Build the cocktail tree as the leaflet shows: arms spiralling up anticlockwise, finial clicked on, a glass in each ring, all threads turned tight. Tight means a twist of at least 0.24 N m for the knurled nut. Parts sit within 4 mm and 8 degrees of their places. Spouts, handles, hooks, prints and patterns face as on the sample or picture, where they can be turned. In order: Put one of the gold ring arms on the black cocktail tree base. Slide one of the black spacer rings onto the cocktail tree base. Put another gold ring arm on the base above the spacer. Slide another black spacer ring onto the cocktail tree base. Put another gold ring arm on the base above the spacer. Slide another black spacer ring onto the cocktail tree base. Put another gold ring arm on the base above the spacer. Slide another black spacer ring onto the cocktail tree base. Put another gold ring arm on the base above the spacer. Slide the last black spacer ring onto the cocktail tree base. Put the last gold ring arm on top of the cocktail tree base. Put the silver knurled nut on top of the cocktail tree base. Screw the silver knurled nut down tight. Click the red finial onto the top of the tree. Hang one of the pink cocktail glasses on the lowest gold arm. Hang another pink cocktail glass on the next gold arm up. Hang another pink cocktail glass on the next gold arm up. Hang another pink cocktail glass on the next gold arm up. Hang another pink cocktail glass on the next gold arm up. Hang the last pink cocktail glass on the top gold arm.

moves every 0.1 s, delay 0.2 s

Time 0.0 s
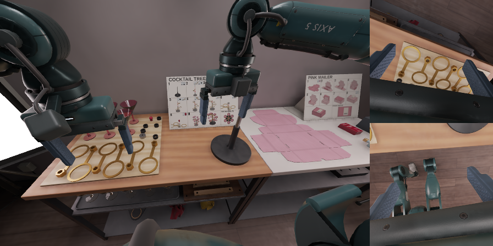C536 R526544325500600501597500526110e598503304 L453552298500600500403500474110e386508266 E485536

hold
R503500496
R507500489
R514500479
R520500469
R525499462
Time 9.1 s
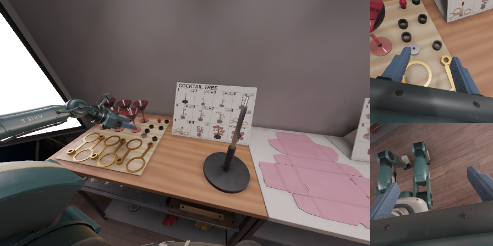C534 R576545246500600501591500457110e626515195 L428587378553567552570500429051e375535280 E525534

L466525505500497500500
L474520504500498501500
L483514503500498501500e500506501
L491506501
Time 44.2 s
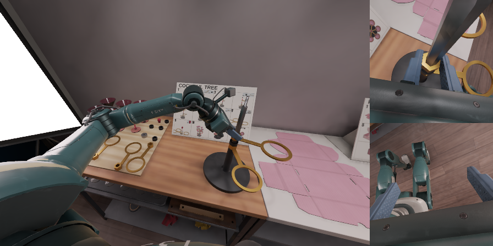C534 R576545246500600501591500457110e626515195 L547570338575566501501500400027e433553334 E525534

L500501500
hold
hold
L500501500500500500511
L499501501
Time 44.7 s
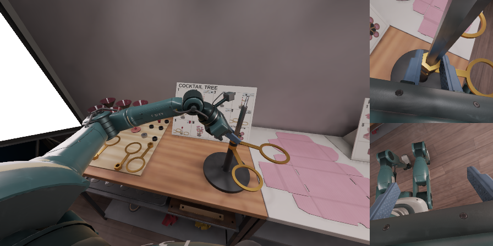C534 R576545246500600501591500457110e626515195 L547571338575566501501500400027e433554334 E525534

hold
L499499500
L494494499
L486488500
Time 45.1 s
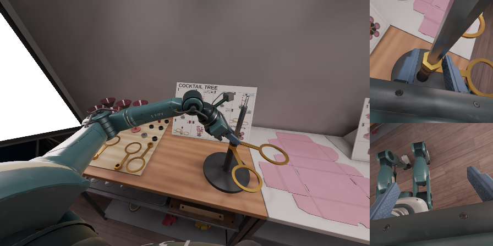C534 R576545246500600501591500457110e626515195 L546571338575566501501500400038e433554334 E525534

L478486503500498500500
L471488507500496500500
L463498514500494500500
L457508521500492501500
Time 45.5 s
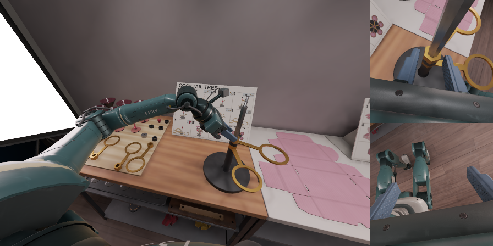C534 R576545246500600501591500457110e625515195 L539567339575566503503500400038e424551332 E525534

L455514524499491501500
L455516525499491500500
L455518526500491500500
L455519526500491500500
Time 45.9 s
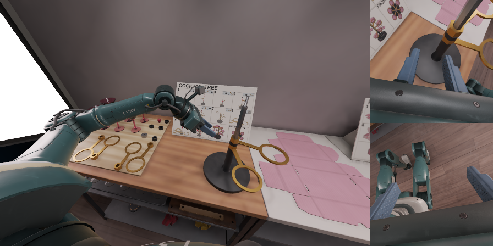C534 R576545246500600501591500457110e626515195 L520570348574567511516499401038e407551323 E525534

L456519526500491500500
L456519526500491501500
L456520526500491501500
L456521526500491500500
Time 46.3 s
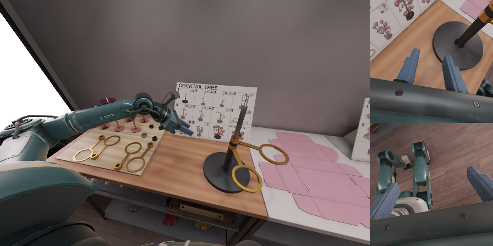C534 R576545246500600501591500457110e626515195 L500578360571567521529499404038e393548312 E525534

L456522526500490500500
L456522526500490500500
L457522526500491500500
L457523526500491501500
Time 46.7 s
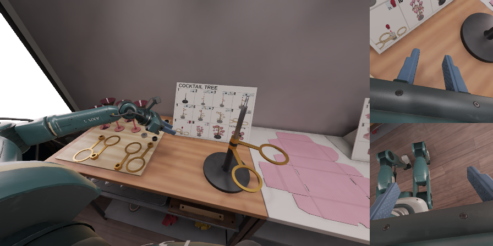C534 R576545246500600501591500457110e626515195 L481588371567567532543499410038e386545304 E525534

L457523525500491501500
L461520522501491500500
L469516517500493500500
L479510510500495500500
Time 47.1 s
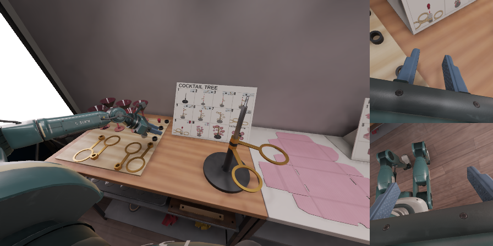C534 R576545246500600501591500457110e626515195 L462598382562567540555500416038e384543301 E525534

L489505505
hold
L500500500
hold
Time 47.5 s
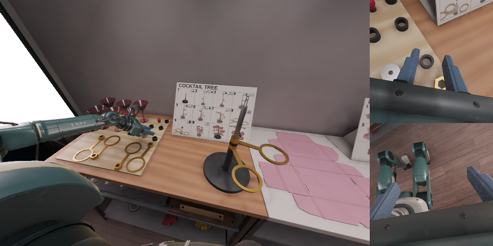C534 R576545246500600501591500457110e626515195 L454601386560567544560500420038e384543300 E525534

L501502500
L503509502
L504518504
L505523504
L505524504e507509509
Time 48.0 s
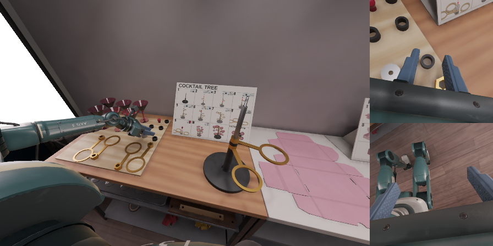C534 R576545246500600501591500457110e626515195 L455604387560567544560500420038e385545302 E525534

L504521503
L503514503500500501462
L501509500
L500502500
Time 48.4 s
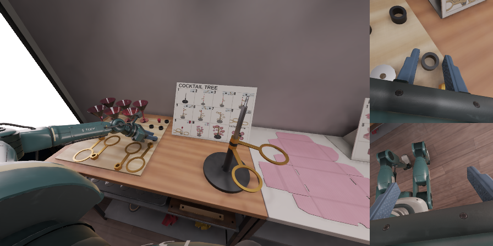C534 R576545246500600501591500457110e625515195 L456614388560567544560500420038e387549305 E525534

hold
hold
L500501501
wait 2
L500491500
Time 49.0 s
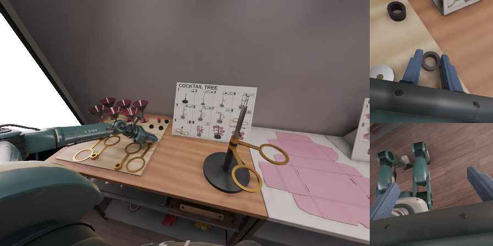C534 R576545246500600501591500457110e625515195 L457615389560567544560500420028e388549305 E525534

L502480499500501500500
L509469496500505500500
L517464492500508500500
L525460489500511500500
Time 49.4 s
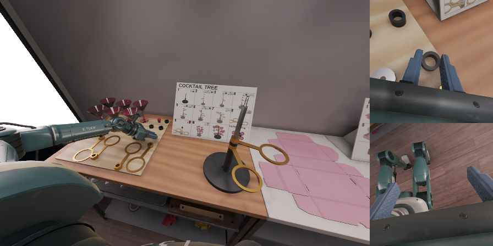C534 R576545246500600501591500457110e626515195 L458607388561567542557500418028e387547304 E525534

L531458486500512499500
L534457485500513499500
L534457485500512500500
L534458484500512500500
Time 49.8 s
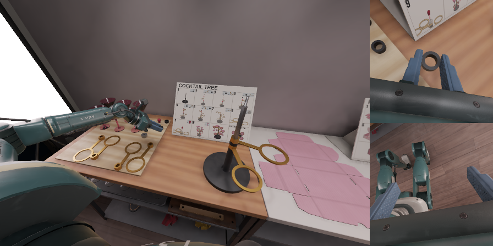C534 R576545246500600501591500457110e626515195 L471589382568567531542500409028e388545306 E525534

L534459483500512500500
L534461482500512500500
L535461481500512499500
L535462479500511499500
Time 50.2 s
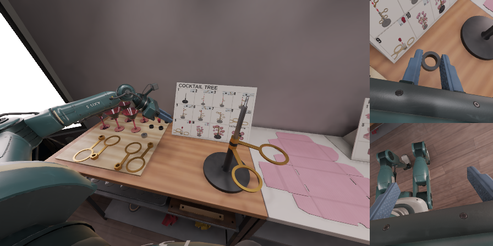C534 R576545246500600501591500457110e626515195 L488568373572567517522500403028e394546313 E525534

L535462477500511500500
L535464477500511500500e525493521
L536464476500511500500e527490521
L535465475500511500500
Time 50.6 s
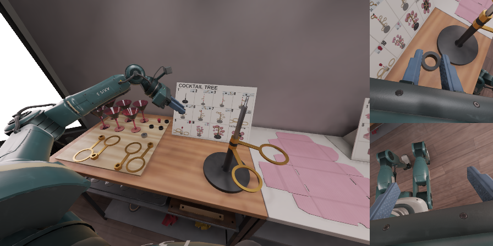C534 R576545246500600501591500458110e626515195 L502554365574567506508500400028e404545322 E525534

L535466474500511499500
L535466473500510499500
L535467473500510500500
L534468474500510500500
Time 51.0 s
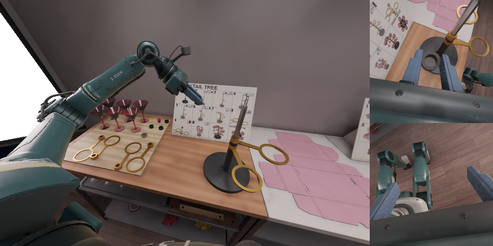C534 R576545246500600501591500457110e626515195 L519536352574567492489500401028e417539330 E525534

L532470475500509500500
L525476480500507499500
L516484487500505499500
L508492494
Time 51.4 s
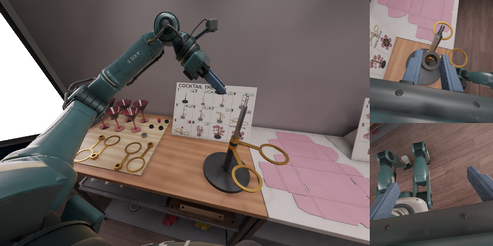C534 R576545246500600501591500457110e625515195 L531526343572567484478500402028e432533335 E525534

hold
hold
hold
L508501498
L519502495
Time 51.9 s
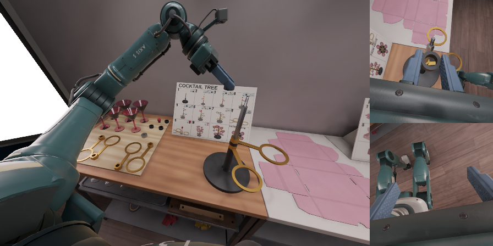C534 R576545246500600501591500457110e626515195 L533524341572567482476500403028e435532336 E525534

L529504492500501501500
L533507492
L522515495
L509524498
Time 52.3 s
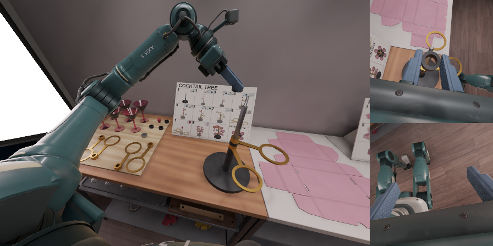C534 R576545246500600501591500457110e625515195 L542525339572567481475500403028e444531337 E525534

L501523499
L500519500
L500516500
L500516500
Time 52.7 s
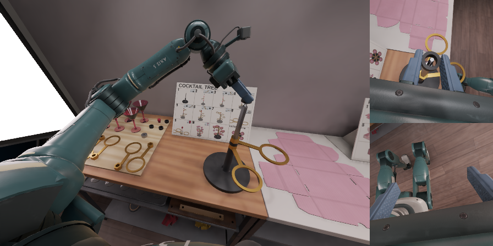C534 R576545246500600501591500457110e626515195 L547534337572567482475500403028e443536337 E525534

L500523500e492510499
L500532500e492513499
L500540500
L500545501
